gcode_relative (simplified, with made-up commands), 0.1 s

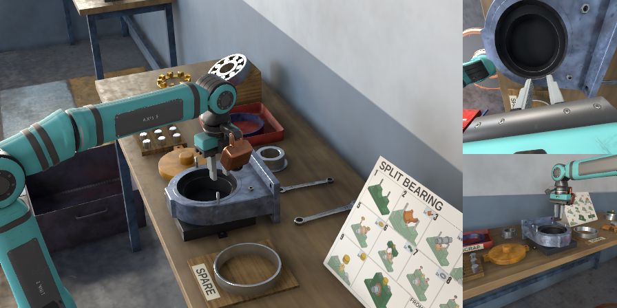R 524 16 160, 0 1 -100, 100 0 0, 28. Camera -222 -1222 1054, 46 73 -50, 83 -56 -5

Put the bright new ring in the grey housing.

G91 G1 X-15.6 Y-21.6 Z0.0 A0.0 B-0.1 C-1.6 S28.0
